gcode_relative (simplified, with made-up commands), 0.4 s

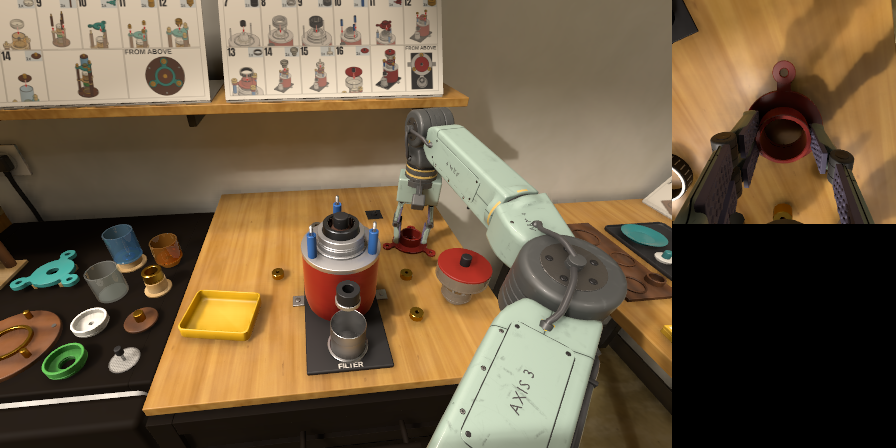R 837 -184 29, 0 0 -100, -26 -97 0, 47. Base. Head -1 35. Camera 244 -2 475, 82 -1 -57, -2 -100 0

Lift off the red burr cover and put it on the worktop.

G91 G1 X0.1 Y-0.2 Z-0.9 A0.0 B0.0 C0.0 S60.3
